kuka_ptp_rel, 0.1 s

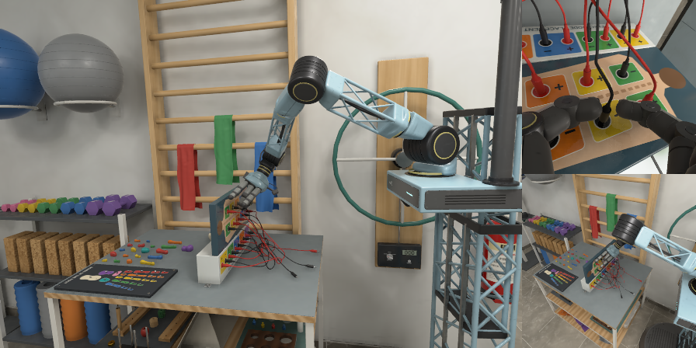R joints -20 60 -58 111 -73 -73 2, 770 -128 1048, 51 37 -77, -2 91 42, 15, tips 0 -20 158, 30 124 158, 0 18 160, -30 123 159. Torso joints 664. Camera 542 1211 1394, 10 -98 -15, -99 -10 -4

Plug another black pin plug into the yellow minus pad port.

PTP_REL {A1 0.03, A2 0.09, A3 0.10, A4 -0.03, A5 0.11, A6 0.05, A7 -0.06}
GRIP(14.6)
